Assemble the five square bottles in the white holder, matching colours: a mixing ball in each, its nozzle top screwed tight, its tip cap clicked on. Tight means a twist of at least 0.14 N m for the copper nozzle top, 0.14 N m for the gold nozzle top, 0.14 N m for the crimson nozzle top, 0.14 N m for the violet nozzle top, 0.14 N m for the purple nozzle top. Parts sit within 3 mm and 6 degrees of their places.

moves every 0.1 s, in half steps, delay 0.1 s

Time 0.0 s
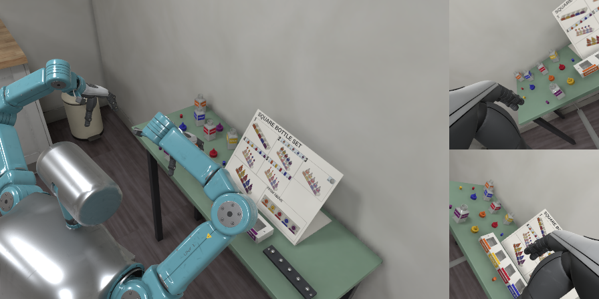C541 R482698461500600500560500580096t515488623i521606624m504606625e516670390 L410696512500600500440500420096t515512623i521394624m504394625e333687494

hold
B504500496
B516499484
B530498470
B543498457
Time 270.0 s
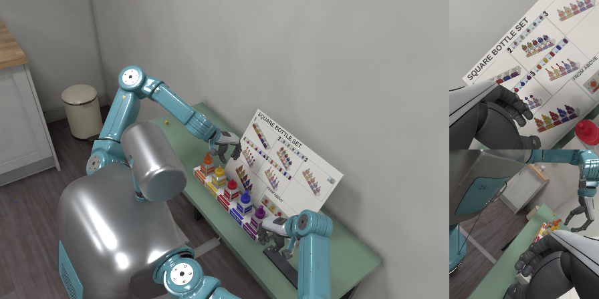C541 R548736415500600501439499579021t515529624i524565625m507565626e552711332 L518732506507600505417508445025t515474624i524433626m506433625e434676533

L455518599500502502500e418546532
L455518599500504502500e421550525
L454520599498504502500
L454522601498502502500
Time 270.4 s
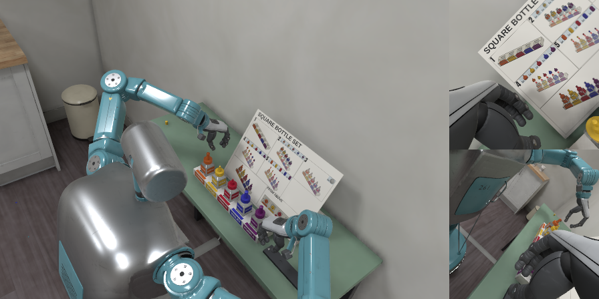C541 R548736415500600500439500579021t515529624i524565625m507565626e552711332 L508736528506600504415507448025t515474624i524433626m506433625e416687540

L455524599500502502500
L455524599500504502500
L455524599500504502500e453540500
L454526599500504502500e461530496
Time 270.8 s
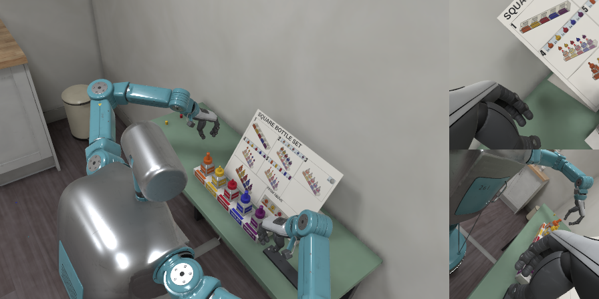C541 R548736415500600500439500579021t515529624i524565625m507565626e552711332 L499741549505600502414505450025t515474624i524433626m506433625e402698543

L455524599500504502500
L455524599
L455526599500502502500
L455528599500504502500
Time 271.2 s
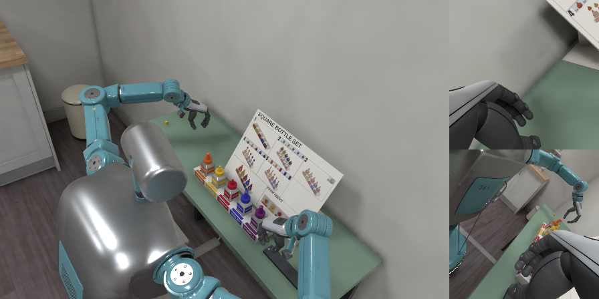C541 R548736415500600500439500579021t515529624i524565625m507565626e552711332 L488747573503600501412504452025t515474624i524433626m506433625e395706542

L455528597500504502500
L455528599500502502500
L455530599500502502500e525498506
L457530596500504502500
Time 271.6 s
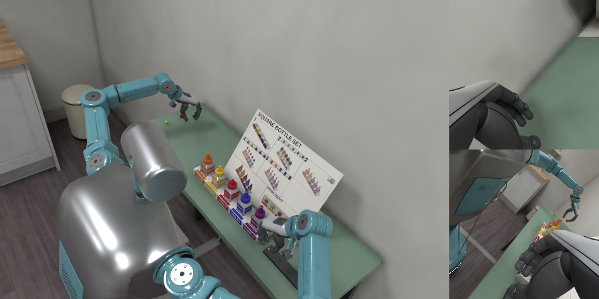C541 R548736415500600500439500579021t515529624i524565625m507565626e552711332 L479753591502600501411502454025t515474624i524433626m506433625e396708543

L458528590500504502500
L463528583
L470522566502502502500
L480514548
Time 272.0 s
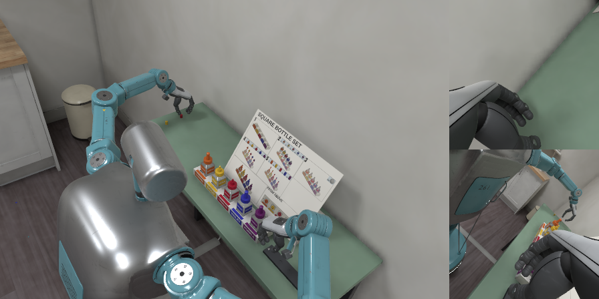C541 R548736415500600500439500579021t515529624i524565625m507565626e552711332 L470759610501600499410501456025t515474624i524433626m506433625e405709545

L488506526
hold
L498502500500500502500
hold
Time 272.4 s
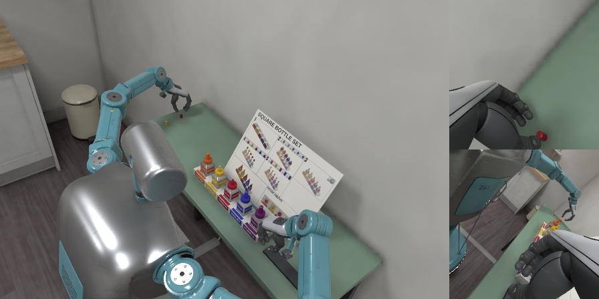C541 R548736415500600500439500579021t515529624i524565625m507565626e552711332 L467761617501600500410501457025t515474624i524433626m506433625e410710546

L500500500
L500502500
L500520500
L498538502
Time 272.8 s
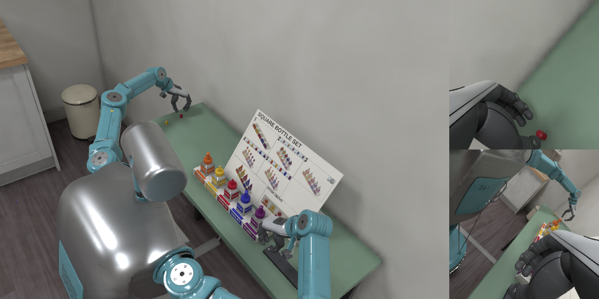C541 R548736415500600500439500579021t515529624i524565625m507565626e552711332 L467763617500600500410500457025t515474624i524433626m506433625e411711546

L498540502
L500530500
L500516500
L500506500
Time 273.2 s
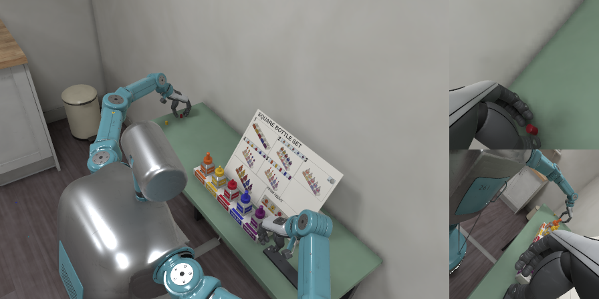C541 R548736415500600500439500579021t515529624i524565625m507565626e552711332 L467769617500600500410500457025t515474624i524433626m506433625e411714547

hold
hold
L498502500t500498500i500504500m500503500
Lt500495500i500506500m500505500
Li500506499m500505500
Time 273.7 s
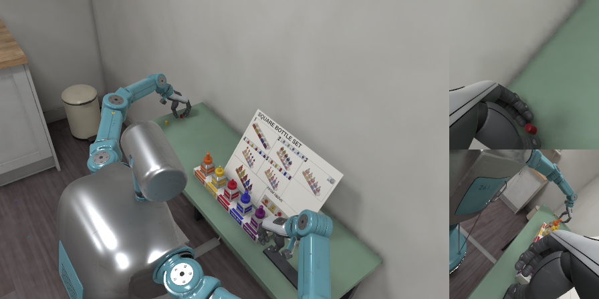C541 R548736415500600500439500579021t515529624i524565625m507565626e552711332 L467769617500600500410500457023t515473624i524435626m506435625e411714547

Lt500496500i500506499m500505500
Lt500497500i500505500m500505500
Lt500497500m500505500
Lt500496500i500503500
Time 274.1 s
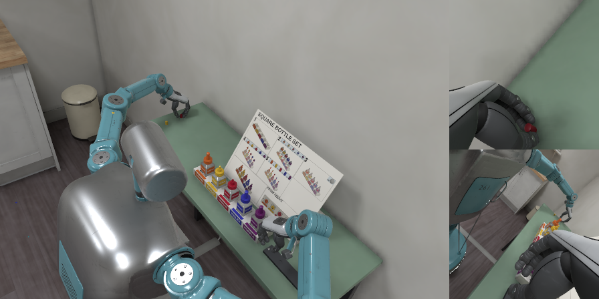C541 R548736415500600500439500579021t515529624i524565625m507565626e552711332 L467769617500600500410500457011t515467624i524442625m506441625e411714547

L500498500t500496500m500502500
L500486500t500501500i500501500
L502472498t500497499i499502499m500503499
L508456485t501492497i499504498m500505497e486474498
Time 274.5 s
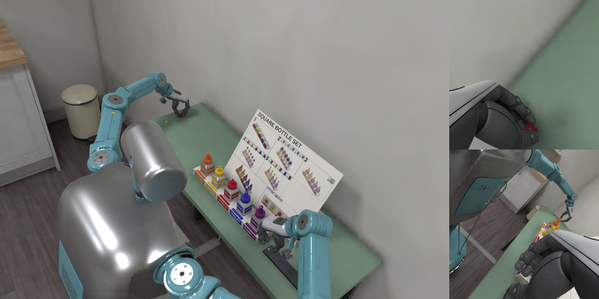C541 R548736415500600500439500579021t515529624i524565625m507565626e552711332 L467768617500600500410500457008t515466624i524444626m506443626e411714547

L514446471t501488496i499505498e470466491
L520442450
L529444430m499504498
L535452417t500491497i499505498
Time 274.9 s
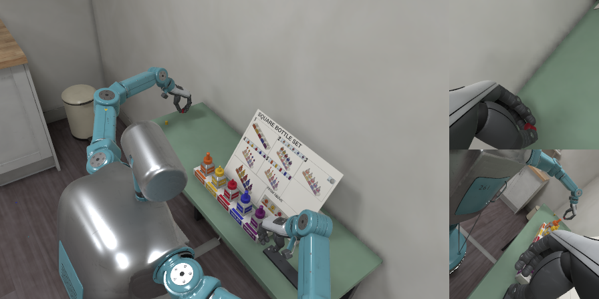C541 R548736415500600500439500579021t515529624i524565625m507565626e552711332 L470756609500600500410500457004t516464623i524445625m507444624e405708545

L538458411
L540462408
L541466406
L541472406
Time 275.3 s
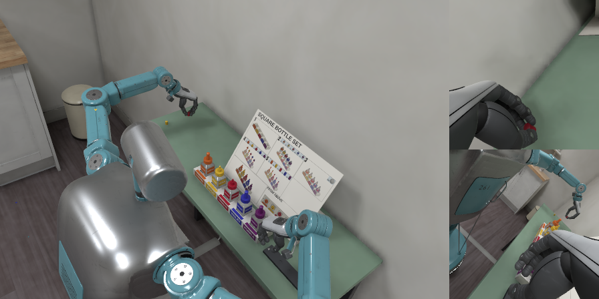C541 R548736415500600500439500579021t515529624i524565625m507565626e552711332 L479747590500600501410500457004t515463623i524445625m506444624e396706543

L541474406
L541474404
L541476404
L541478404
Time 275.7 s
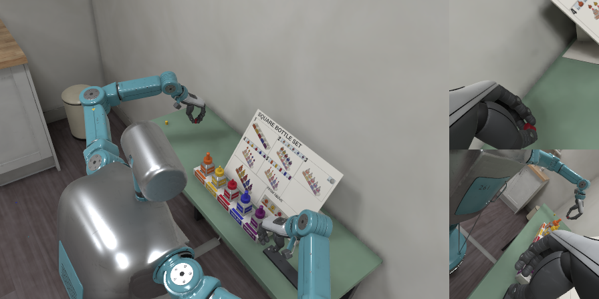C541 R548736415500600500439500579021t515529624i524565625m507565626e552711332 L487742570500600501410500457004t515463623i524445625m506444624e396705542

L541480404e524468500
L541482404
L541482404
L541484404
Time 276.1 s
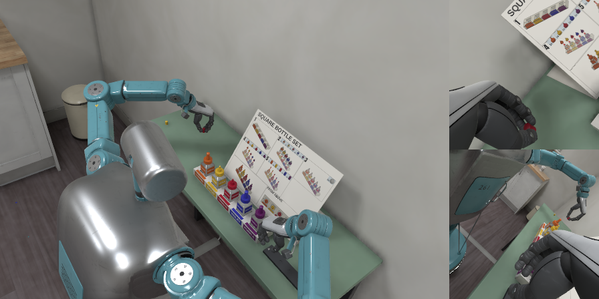C541 R548736415500600500439500579021t515529624i524565625m507565626e552711332 L496737549500600501410500457004t515463623i524445625m506444624e401699542

L543484404
L543486404e557452491
L543488402e564450485
L541488402e568450481
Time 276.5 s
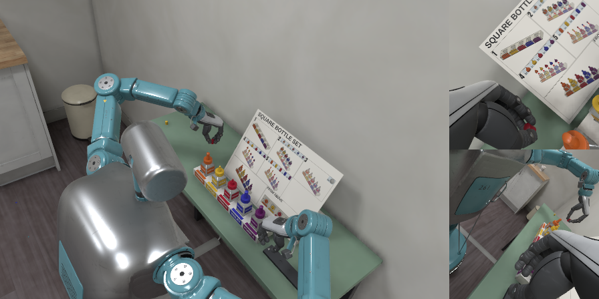C541 R548736415500600500439500579021t515529624i524565625m507565626e552711332 L505734528500600501410500457004t515463623i524445625m506444624e412690542

L541490404e571452476
L541492404e574454470
L543494404e577460465
L542498408e577464461
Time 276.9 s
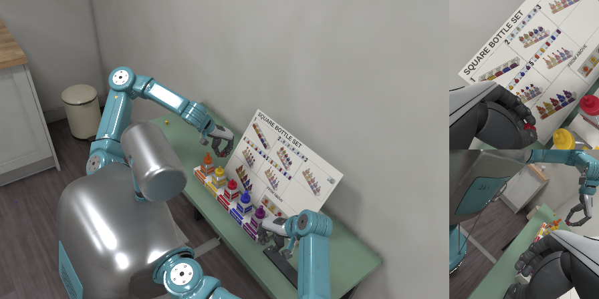C541 R548736415500600500439500579021t515529624i524565625m507565626e552711332 L514732507500600501410500457004t515463623i524445625m506444624e427679536

L536502413e572470460
L529510428e561480464
L523518445
L515522469
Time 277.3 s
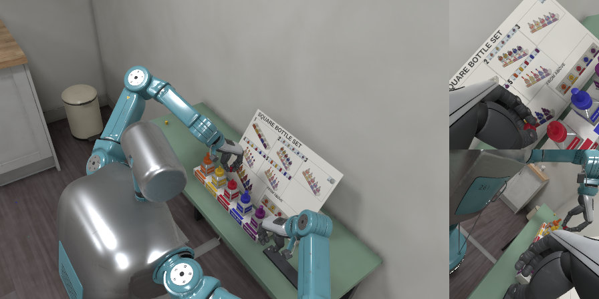C541 R548736415500600500439500579021t515529624i524565625m507565626e552711332 L521733490500600501410500457004t515463623i524445625m506444624e443673528

L506522487
L499514496
hold
hold
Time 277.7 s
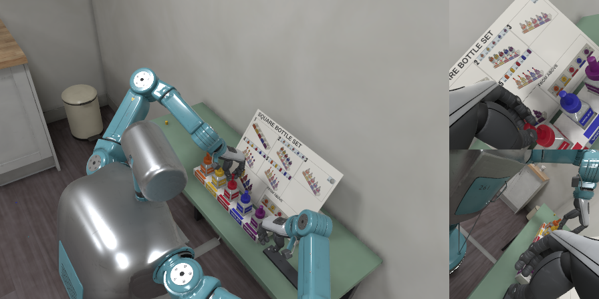C541 R548736415500600500439500579021t515529624i524565625m507565626e552711332 L523737487500600500410500457004t515463623i524445625m506444624e448673526

hold
L500502502502500498500
L502502500507500493500
L502504500507500491500
L500508500
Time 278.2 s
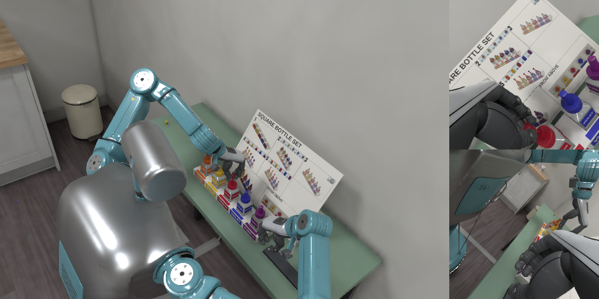C541 R548736415500600500439500579021t515529624i524565625m507565626e552711332 L523737487503600503410504457004t515463623i524445625m506444624e448673526

L500512500
L500512500
L500510500
L500510500
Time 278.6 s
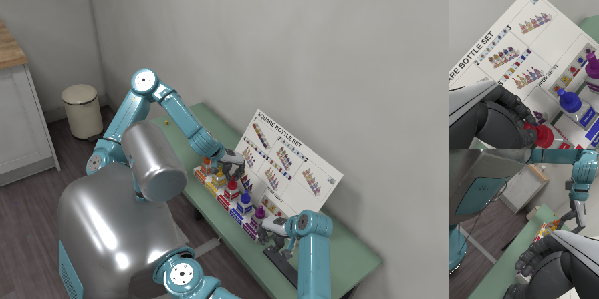C541 R548736415500600500439500579021t515529624i524565625m507565626e552711332 L523740487505600503410506457004t515463623i524445625m506444624e448674526

L500510500
hold
hold
hold
Lt500488496i498507498m500506498
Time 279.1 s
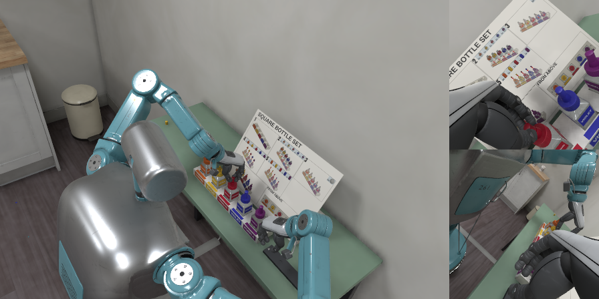C541 R548736415500600500439500579021t515529624i524565625m507565626e552711332 L523741487505600503410506457003t515463623i524445625m506444624e449674526

L500502500t500487496
L500504500m500507497
L500506500
L500510500
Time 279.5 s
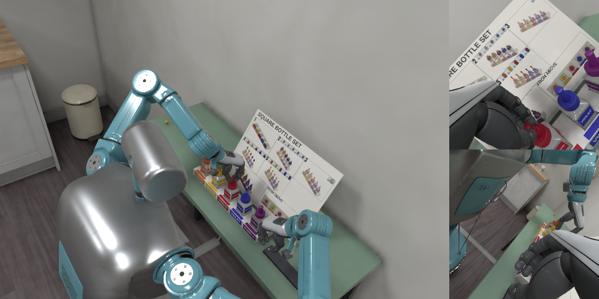C541 R548736415500600500439500579021t515529624i524565625m507565626e552711332 L523741487505600503410506457003t514463623i523445625m506445625e449675526

L500516500
hold
L498512502
L498506502e498496498
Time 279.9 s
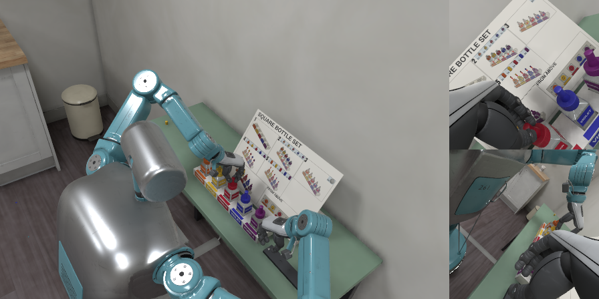C541 R548736415500600500439500579021t515529624i524565625m507565626e552711332 L523742487505600504410506457003t514463623i523446625m506445624e449675526

L498500500
hold
Lt502486495
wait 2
L500500502t501493498i499504499m500503499
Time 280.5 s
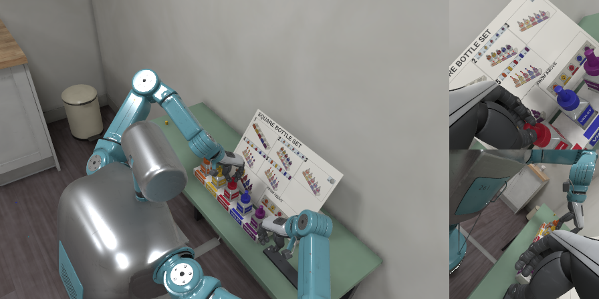C541 R548736415500600500439500579021t515529624i524565625m507565626e552711332 L523741487505600503410506457003t515463623i523446625m506445624e449674526

Lt499500500i500501500m500501500
L500500500t500501500i500499500m500499500
Lt500501500i500498500m500498500
Lt500502500i500498500m500497500
L500498500t500502500i500497500m500497500
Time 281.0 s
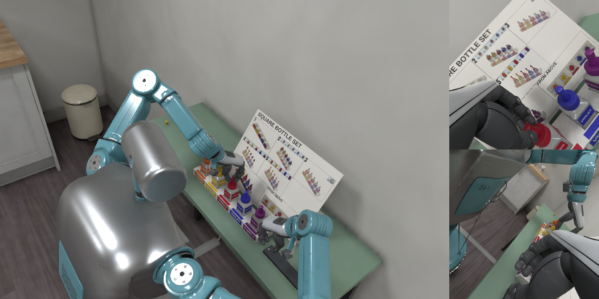C541 R548736415500600500439500579021t515529624i524565625m507565626e552711332 L523741487505600503410506457007t515465624i523444625m506443625e449674526

L500488500t500508500i500490500m500491500
L498476502t500506500
L494464511500502500500
L486458527t501502500
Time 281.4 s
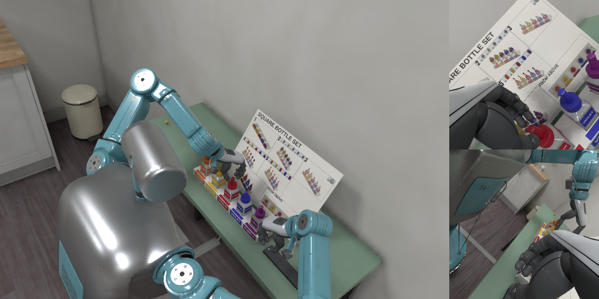C541 R548736415500600500439500579021t515529624i524565625m507565626e552711332 L523738488505600503410506457022t514472624i523434625m506435625e448673526

L470464550500502500500
L455474570500504500500e417514538
L447490584498504502500e406528544
L446502588498504502500e406542542
